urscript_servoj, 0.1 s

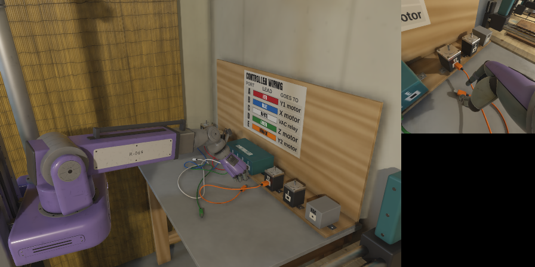R joints -20 80 51 -29 -57 106, 667 157 74, 32 35 -88, 44 -88 -19, 10, tips 15 27 122, 15 68 123, 7 36 87, -8 31 78, -18 32 70. Torso joints 709. Base. Camera 195 -793 716, 28 88 -39, 95 -32 -4
servoj([-0.3494, 1.3932, 0.051, -0.5143, -0.9975, 1.8466])
rq_move(227)
set_thumb([0.015, 0.027, 0.122])
set_index([0.015, 0.068, 0.123])
set_middle([0.007, 0.036, 0.087])
set_ring([-0.008, 0.031, 0.078])
set_little([-0.018, 0.032, 0.070])
set_torso([0.709])
set_base([0.000, 0.000, 0.0000])

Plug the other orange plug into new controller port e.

servoj([-0.3873, 1.3323, 0.050, -0.7094, -0.9750, 1.9070])
rq_move(226)
set_index([0.015, 0.069, 0.123])
set_ring([-0.008, 0.031, 0.077])
set_little([-0.018, 0.033, 0.070])
set_base([0.000, 0.000, 0.0001])
